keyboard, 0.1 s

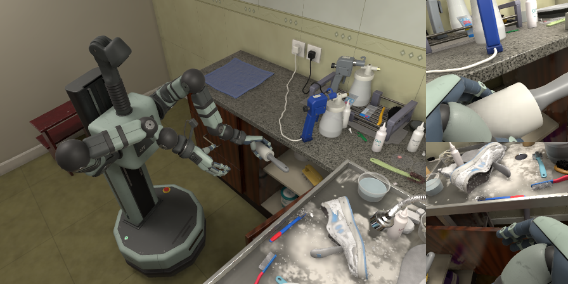R -56 746 754, 63 54 55, 42 36 -83, 81, tips 13 -10 103, 18 89 104, 3 90 105, -11 90 102. L 124 961 974, 46 75 -48, -84 18 -51, 39, tips 12 -14 104, 17 -67 105, 3 -64 105, -11 -59 102. Camera 1713, -7 66 75, 99 11 0

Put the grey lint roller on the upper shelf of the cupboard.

R> a1 f9 L> f9 x15
